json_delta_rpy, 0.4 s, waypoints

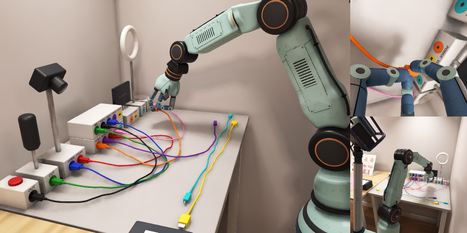R 573 -183 74, 48 -11 -87, 85 -21 49, 5, tips 0 -7 132, 12 4 146, -11 4 146. Base. Camera 149 843 446, 30 -89 -35, -95 -32 -2

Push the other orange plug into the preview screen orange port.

{"arm": {"position": {"x": 46.1, "y": 10.7, "z": -29.6}, "rotation": {"roll": -0.2, "pitch": 0.3, "yaw": 13.3}, "grip": 0.00, "thumb": {"thumb_x": 0.0, "thumb_y": 2.8, "thumb_z": -1.3}, "index": {"index_x": -19.2, "index_y": -8.3, "index_z": -11.9}, "middle": {"middle_x": 19.4, "middle_y": -7.9, "middle_z": -12.1}}, "base": {"forward": 0.1, "left": 0.0, "turn_left": 0.0}}
